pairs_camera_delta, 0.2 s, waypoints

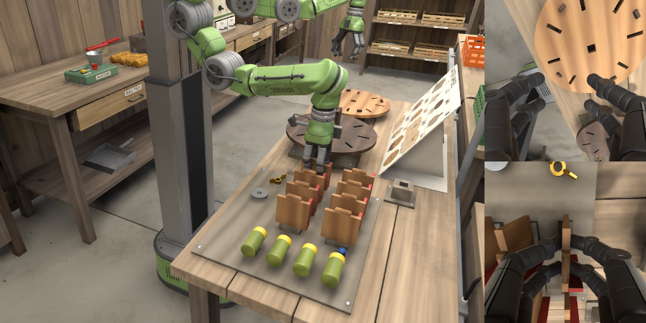R 203 17 1003, -1 86 51, 44 -45 77, 1, tips 18 -7 146, 18 10 145, -18 8 145, -18 -9 145. L 425 -440 1495, -11 90 43, 69 38 -61, 50, tips 18 33 147, 18 -33 147, -18 -33 147, -18 33 147. Base. Camera 1414, 1 -86 -52

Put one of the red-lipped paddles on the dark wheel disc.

R: position x=+1 y=-7 z=-4 rotation rx=+0.0 ry=+0.0 rz=+0.0 grip=-1 thumb thumb_x=+0 thumb_y=+0 thumb_z=+0 index index_x=+0 index_y=+1 index_z=+1 middle middle_x=+0 middle_y=+1 middle_z=+1 | L: position x=+0 y=+0 z=+0 grip=+1 thumb thumb_x=+0 thumb_y=+0 thumb_z=+0 middle middle_x=+0 middle_y=+0 middle_z=+0 ring ring_x=+0 ring_y=+0 ring_z=+0
